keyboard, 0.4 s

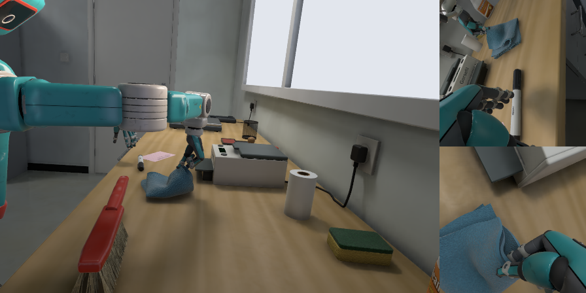R -77 216 667, -60 79 -15, 77 61 19, 0, tips 9 26 83, 10 39 84, 4 30 42, -7 28 37, -14 27 34. L -305 225 895, 0 100 0, -83 0 56, 63, tips 10 8 81, 14 -68 82, 3 -70 83, -9 -70 81, -18 -67 68. Camera 287, 2 22 97, 100 -9 0

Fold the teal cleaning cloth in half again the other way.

R> a6 r8 w8
